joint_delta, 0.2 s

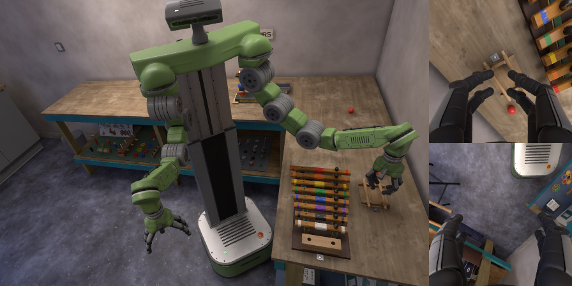R joints 28 -36 92 63 105 165 -13, 387 -360 145, 0 0 -100, 0 100 0, 126, tips 18 -74 147, 18 74 147, -18 74 147, -18 -74 147. L joints 29 36 11 69 114 156 103, 548 459 104, 0 -1 -100, -94 -33 1, 23, tips 18 20 147, 18 -19 146, -18 -20 147, -18 20 146. Torso joints 738. Base. Camera 963 -277 955, -75 21 -62, 38 91 -15

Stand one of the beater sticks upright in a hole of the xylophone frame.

L513530458507512482666501t500500500i500500500m500499500r500500500 B500500500
